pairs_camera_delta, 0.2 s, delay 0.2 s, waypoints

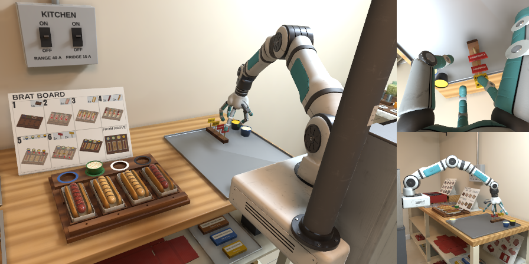R 163 -57 1461, -20 80 57, -76 -50 43, 68, tips 0 -42 147, 113 -36 129, 25 34 147, -25 35 147, -113 -36 129. Base. Camera 688, 9 -89 -44

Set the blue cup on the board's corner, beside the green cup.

position x=+41 y=-10 z=+30 rotation rx=+0.5 ry=+1.6 rz=+1.5 grip=+1 thumb thumb_x=+0 thumb_y=+0 thumb_z=+0 index index_x=+1 index_y=-1 index_z=+0 middle middle_x=+0 middle_y=+0 middle_z=+0 ring ring_x=+0 ring_y=+0 ring_z=+0 little little_x=+1 little_y=+0 little_z=+1 | base forward=+0 left=+0 turn_left=+0.0
